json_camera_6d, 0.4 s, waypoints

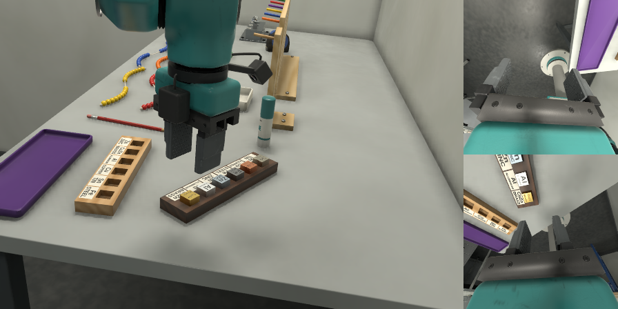R -49 -2 595, -9 89 45, 76 35 -54, 40. L -472 -203 713, -8 89 45, 88 28 -39, 94. Camera 384, 8 -89 -45
{"right": {"position": [-0.049, -0.002, 0.595], "rotation": [0.639, -0.299, 0.709, 0.764, 0.353, -0.540], "gripper": 0.040}, "left": {"position": [-0.472, -0.203, 0.713], "rotation": [0.470, -0.366, 0.803, 0.879, 0.279, -0.387], "gripper": 0.094}}

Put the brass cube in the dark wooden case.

{"right": {"position": [-0.043, -0.007, 0.543], "rotation": [0.638, -0.296, 0.710, 0.765, 0.351, -0.540], "gripper": 0.040}, "left": {"position": [-0.472, -0.203, 0.713], "rotation": [0.470, -0.366, 0.803, 0.879, 0.279, -0.387], "gripper": 0.094}}
